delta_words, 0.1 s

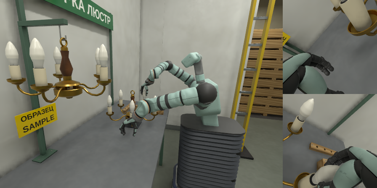R 32 286 1164, 1 100 -1, -63 1 78, 29, tips 11 18 104, 21 60 105, 5 60 105. L -62 413 729, 0 100 0, 97 0 -26, 45, tips 12 -10 104, 20 -68 105, 6 -68 105. Base. Camera 498, 0 24 97, 100 -2 0

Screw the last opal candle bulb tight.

R left 1 near 1 tipaway 1 cw 9 open 2t500499500i500501500m500501500 L right 0 open 1t500499500i500500500m500500500 B500500500
